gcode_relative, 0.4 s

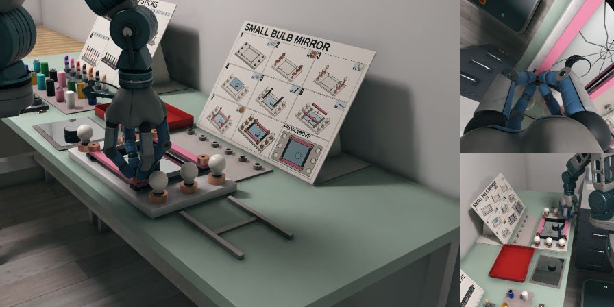R 406 -193 66, 0 0 -100, 98 -19 0, 15, tips 0 -17 158, 17 0 158, 0 17 157, -17 0 158. Camera -68 -1047 501, 58 72 -38, 79 -62 4

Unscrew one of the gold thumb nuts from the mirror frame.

G91 G1 X0.3 Y-0.1 Z0.5 A-0.2 B0.3 C48.7 S14.4
M100 (middle) 0.0 0.6 1.1
